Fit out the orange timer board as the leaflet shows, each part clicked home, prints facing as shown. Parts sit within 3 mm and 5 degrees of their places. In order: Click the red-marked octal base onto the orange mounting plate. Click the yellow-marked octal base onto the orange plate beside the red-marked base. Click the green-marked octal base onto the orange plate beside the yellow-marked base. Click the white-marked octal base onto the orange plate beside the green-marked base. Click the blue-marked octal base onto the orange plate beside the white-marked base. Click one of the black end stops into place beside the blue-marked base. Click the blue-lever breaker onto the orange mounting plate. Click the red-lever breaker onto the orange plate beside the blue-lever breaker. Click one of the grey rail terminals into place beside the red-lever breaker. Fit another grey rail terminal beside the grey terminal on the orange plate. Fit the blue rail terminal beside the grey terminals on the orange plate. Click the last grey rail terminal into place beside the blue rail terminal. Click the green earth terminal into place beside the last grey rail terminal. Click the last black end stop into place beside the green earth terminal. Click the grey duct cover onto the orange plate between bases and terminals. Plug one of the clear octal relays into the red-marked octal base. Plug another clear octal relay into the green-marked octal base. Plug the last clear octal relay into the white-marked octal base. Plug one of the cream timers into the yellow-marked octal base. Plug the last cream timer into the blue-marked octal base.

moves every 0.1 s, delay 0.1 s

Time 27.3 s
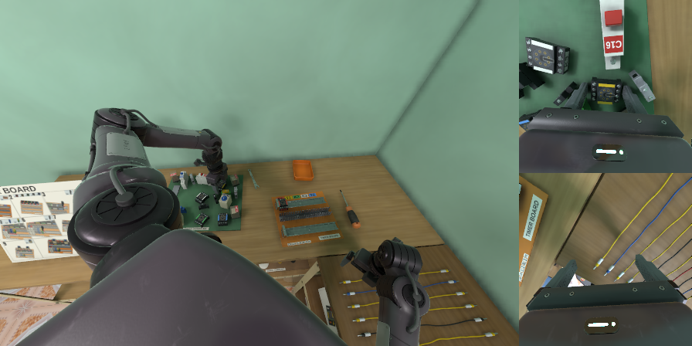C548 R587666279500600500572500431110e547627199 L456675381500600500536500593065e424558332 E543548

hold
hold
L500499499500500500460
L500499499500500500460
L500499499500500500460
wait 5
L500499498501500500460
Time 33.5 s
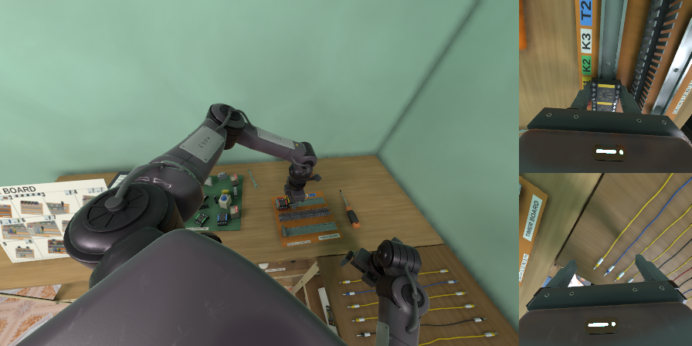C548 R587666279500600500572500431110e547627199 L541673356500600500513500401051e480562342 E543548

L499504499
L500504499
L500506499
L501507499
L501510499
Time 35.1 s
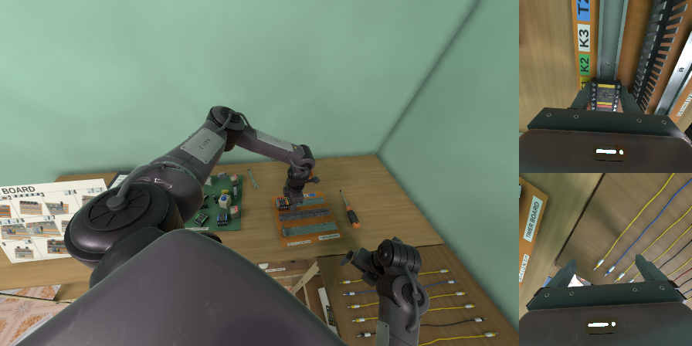C548 R587666279500600500572500431110e547627199 L541675356500600500513500401051e480563342 E543548

L501496499500500500514
hold
hold
hold
hold
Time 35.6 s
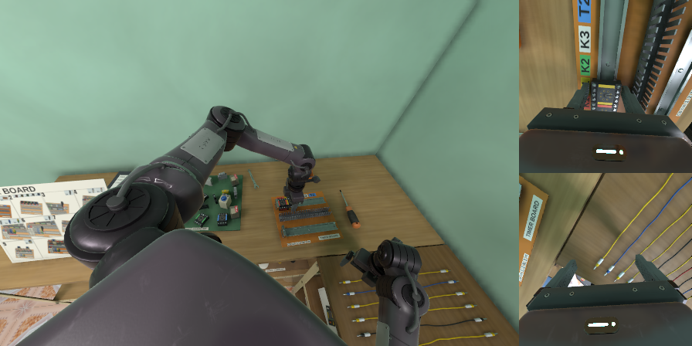C548 R587666279500600500572500431110e547627199 L541674356500600501513500401065e480563342 E543548

hold
L499498499
L499487499
L498475498500498500500
L492463497500487500500
L482459495500475500500
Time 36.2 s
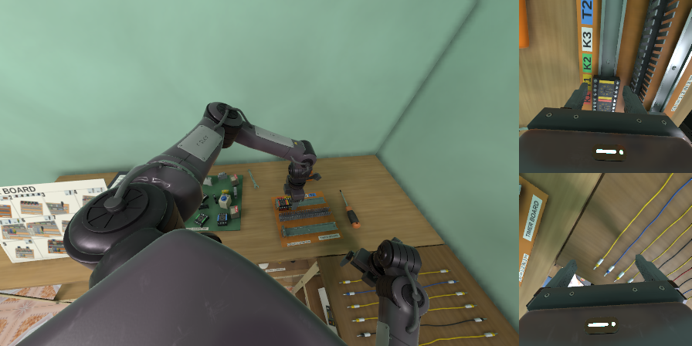C548 R586666279500600500572500431110e546627199 L539664355500600500521500402065e475558344 E543548

L468467492500469500500
L456481489500466500500
L451491489500465500500
L449497488499466501500
L449500488499466501500
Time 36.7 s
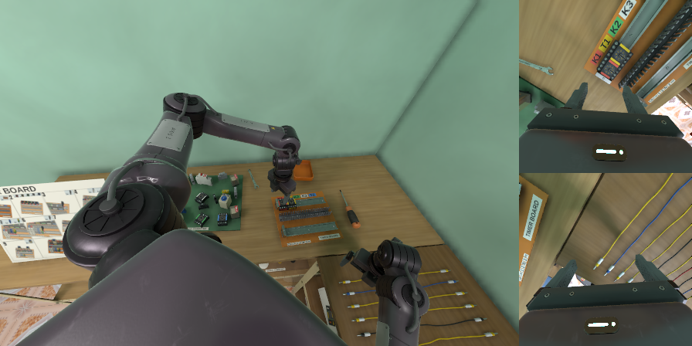C548 R587666279500600500572500431110e547627199 L520654352501600501570500429065e450556343 E543548

L450500487500466500500
L450499488500467500500
L450500488500466500500
L450500488500466500500
L449499488500466501500
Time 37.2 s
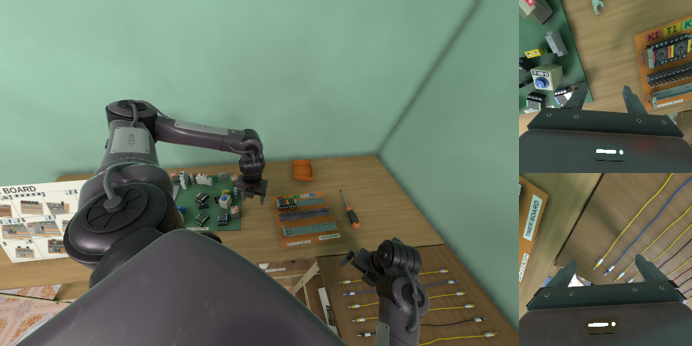C548 R587666279500600500572500431110e547627199 L490655345501600501600499492065e423555332 E543548

L449499488500466501500
L450499488500467500500
Re502500501 L450499487500467500500e465495460
L450499487500466500500e467496457
L451500488500466500500e473496455
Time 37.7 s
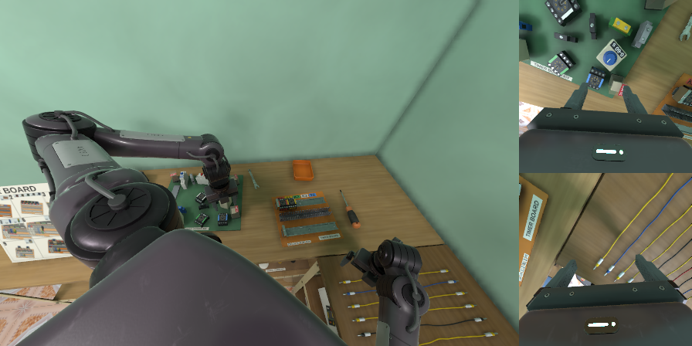C548 R587666279500600500572500431110e548627199 L464655340500600501587500549065e402552310 E543548

L451500488499468500500e478494457
L460501491500473500500e484497463
L470503493500480500500e491497476
L482504495500487500500e496498489
L491504497500493501500e499499497
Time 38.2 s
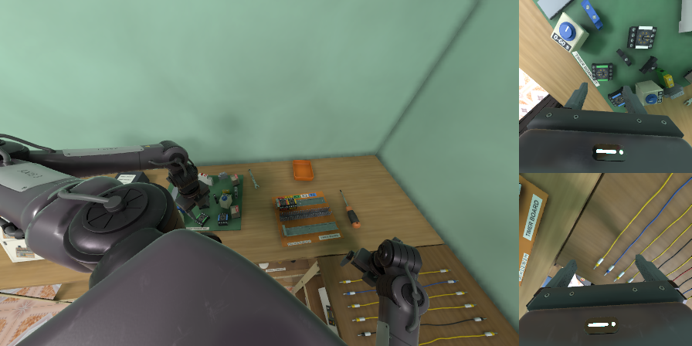C548 R587666279500600500572500431110e548627199 L443656336500600500551500586065e395550293 E543548

L498503499500497501500e500502499
L500501499500499500500e501502501
hold
hold
hold
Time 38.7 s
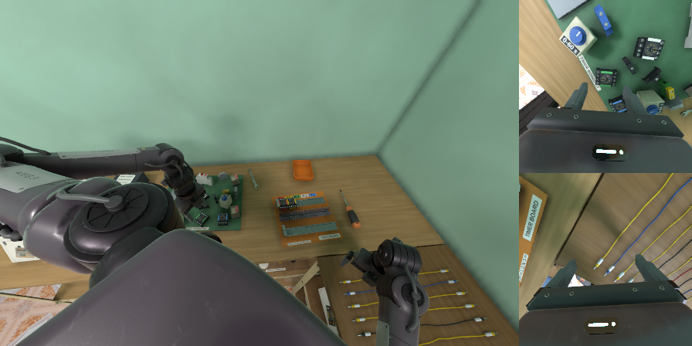C548 R587666279500600500572500431110e548627199 L442657336500600500549500587065e394550293 E543548

hold
L500507499
L500516499
L500526499
L500531499
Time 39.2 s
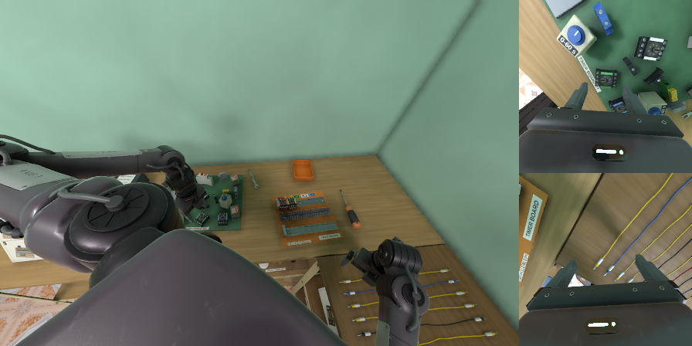C548 R587666279500600500572500431110e548627199 L442664336500600500549500587065e396551297 E543548

L500528499
L500520498
L500512498
L500506499e505498510
L500502499
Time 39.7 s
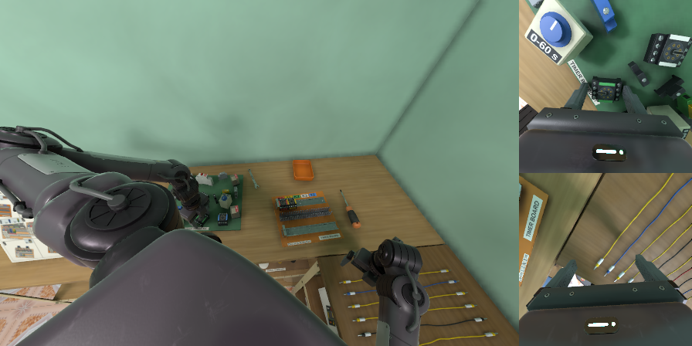C548 R587666279500600500572500431110e548627199 L442674336500600500549500587065e399551305 E543548

hold
hold
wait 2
L501500498500500500460
L501500498500500500460
L500499499500500500460
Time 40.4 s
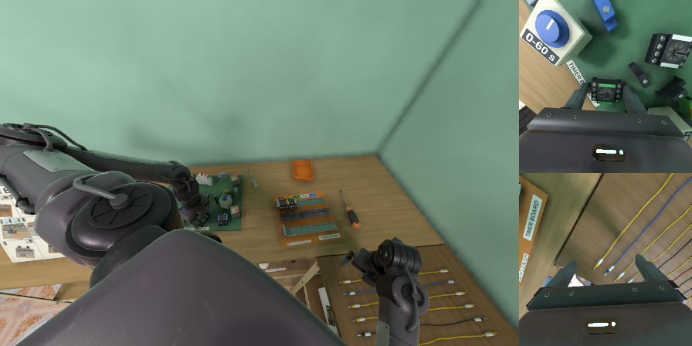C548 R587666279500600500572500431110e548627199 L442675336500600500549500587065e400551306 E543548

hold
L499499499501500500460
L500499499501500500490
L500499498500500500490
L500499499500500500490
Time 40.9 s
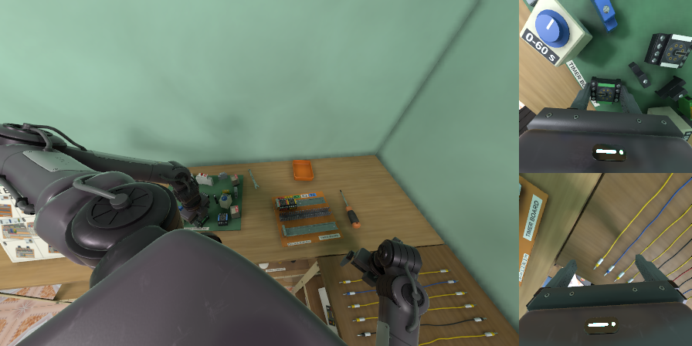C548 R587666279500600500572500431110e548627199 L442675336500600500549500587051e400551305 E543548

hold
hold
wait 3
L500487498
L502474499500499500500
L506462500500497500500
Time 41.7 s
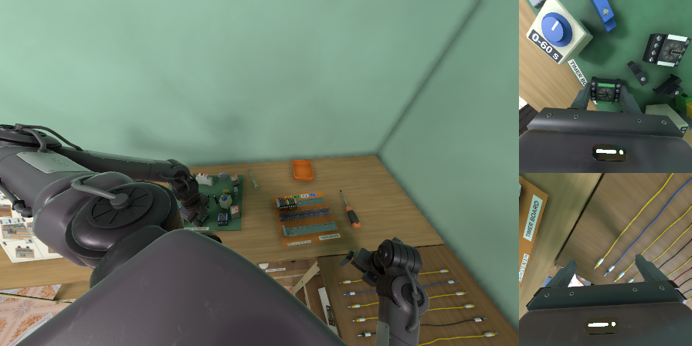C548 R587666279500600500572500431110e548627199 L442669336500600500548500588051e398550302 E543548

L514456501500495500500
L528464504500493500500e502505506
L541477507499492500500e512509525
L549488510499492500500e521510540
L551496510500493501500
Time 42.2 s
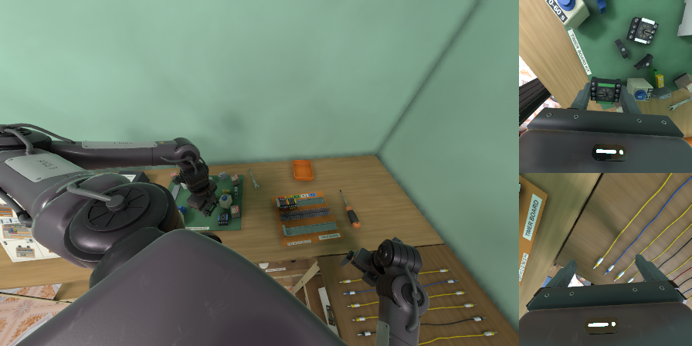C548 R587666279500600500572500431110e548627199 L459654339500600500537500593051e401552308 E543548

L551499509500493500500
L551499509500493500500
L551498509501492500500
L551498509501492500500
L551499508500493499500
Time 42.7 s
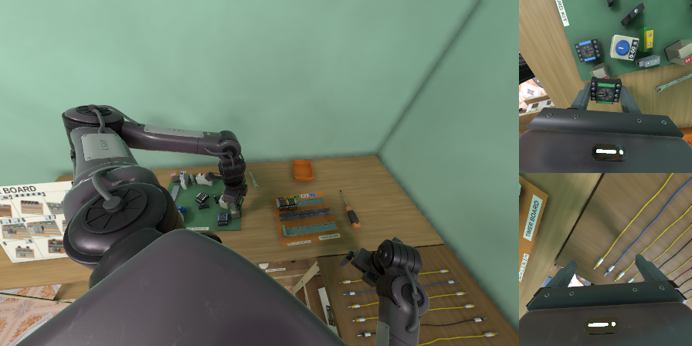C548 R587666279500600500572500431110e548627199 L487654345499600500523500597051e422555331 E543548

L551499509500493499500
L550499509500493500500e549500525
L550499509500493500500
L551498509501492500500
L551499508501492500500
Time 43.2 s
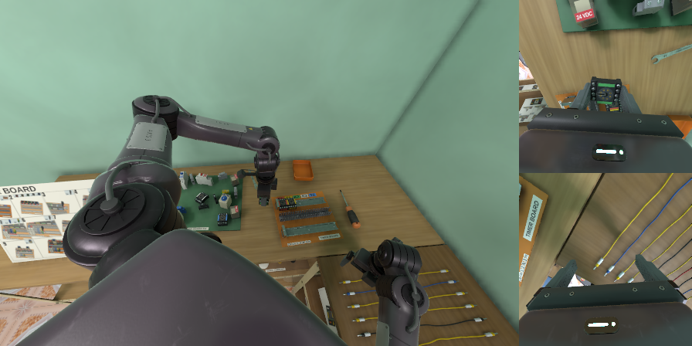C548 R587666279500600500572500431110e547627199 L518654350499600500507500600051e448556343 E543548

L551499509501493499500
L550499509500493499500
L550501509500493500500
L549505509500493500500
L542518507501492500500
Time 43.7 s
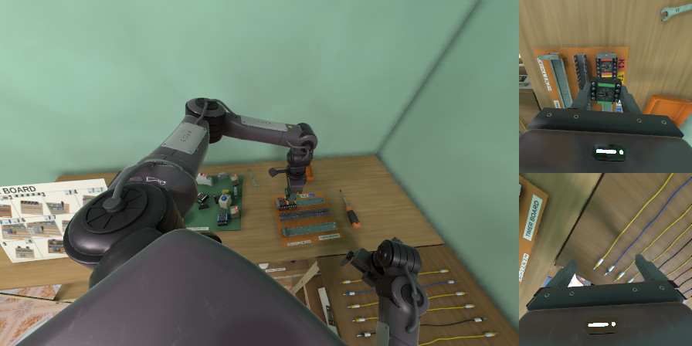C548 R587666279500600500572500431110e547627198 L545656356500600499494501600051e475560344 E543548

L532530505501493499500e542516490
L518533503501495499500
L506527501
L500519500
L499510499
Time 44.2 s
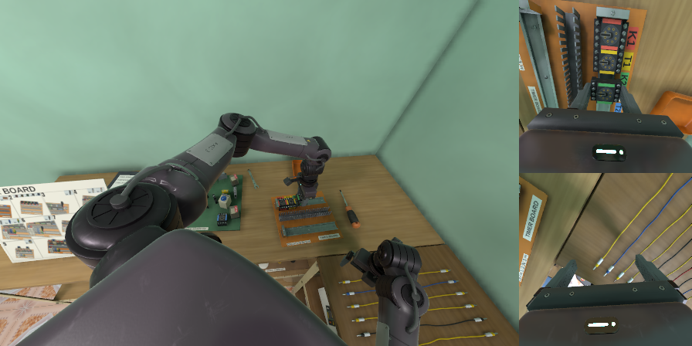C548 R586666279500600500572500431110e547627198 L552670357500600500487500599051e488567339 E543548

L499504499
hold
hold
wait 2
L497500498
L495501497
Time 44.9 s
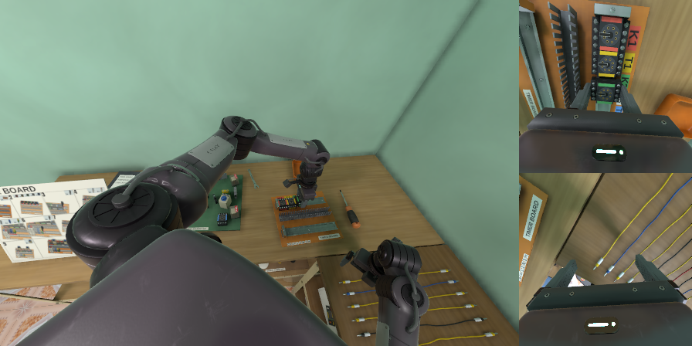C548 R586666279500600500572500431110e547627199 L552672357500600500487500599051e488568339 E543548

L496503498
L499504499
L500504499
L500504498
L500506498
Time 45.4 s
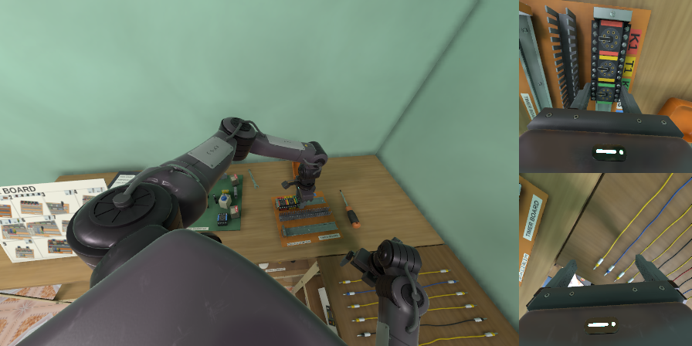C548 R586666279500600500572500431110e547627199 L551674357500600500487500599051e488569339 E543548

L500507499
L499510499
L499514499
L499514499
L499514499
